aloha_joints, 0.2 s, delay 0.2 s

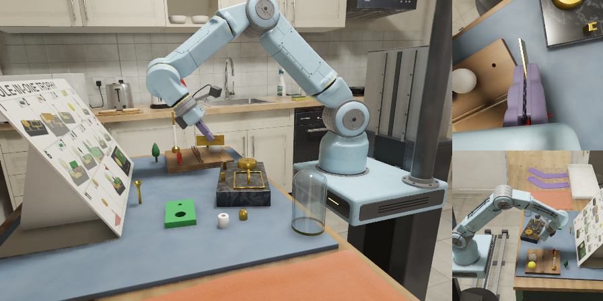R joints 15 38 22 90 -32 105 -8, 508 25 110, -55 19 -81, 33 94 0, 1. Torso joints 494. Base. Camera 669 757 279, -26 -93 -27, -96 28 -4
[0.266, 0.664, 0.379, 1.577, -0.552, 1.826, -0.141, 0.01, 0.494, 0.000, 0.000, 0.000]

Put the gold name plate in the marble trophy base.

[0.239, 0.581, 0.301, 1.722, -0.104, 1.511, 0.312, 0.00, 0.494, 0.000, 0.000, 0.000]
